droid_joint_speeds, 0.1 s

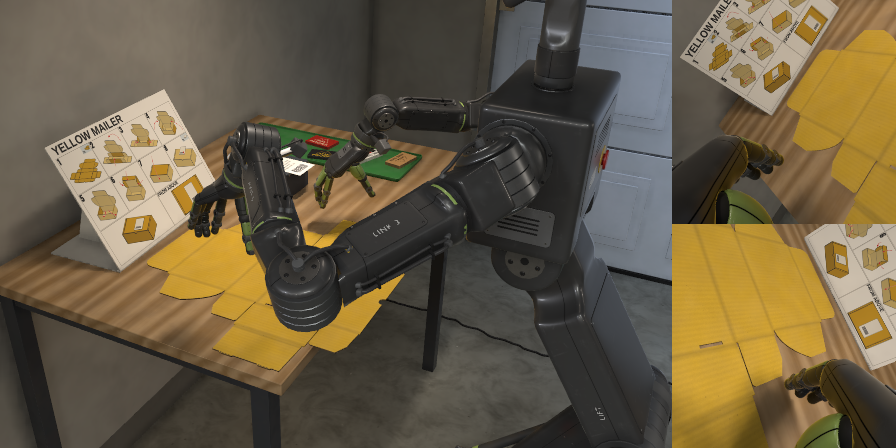R joints 43 48 -51 106 51 -72 9, 487 -216 889, -7 -19 -98, 81 56 -16, 96, tips 15 -12 123, 21 106 124, 4 106 125, -13 107 122, -28 104 102. L joints 58 55 -50 113 59 -82 26, 492 243 1011, -6 11 -99, -94 34 9, 96, tips 15 12 123, 21 -106 124, 4 -106 125, -13 -107 122, -28 -104 102. Torso joints 462. Base. Camera -176 1158 1655, 39 -78 -48, -89 -45 1

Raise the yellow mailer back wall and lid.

[-0.04, -0.01, -0.02, -0.05, -0.03, 0.06, -0.02, 0.00, 0.000, 0.000, 0.000, 0.000, 0.000, 0.000, 0.000, 0.000, 0.000, 0.000, 0.000, 0.000, 0.000, 0.000, 0.000, -0.38, 0.07, -0.14, -0.20, -0.02, 0.48, -0.50, 0.00, 0.000, 0.000, 0.000, 0.000, 0.000, 0.000, 0.000, 0.000, 0.000, 0.000, 0.000, 0.000, 0.000, 0.000, 0.000, 0.000, 0.000, 0.000, 0.00]
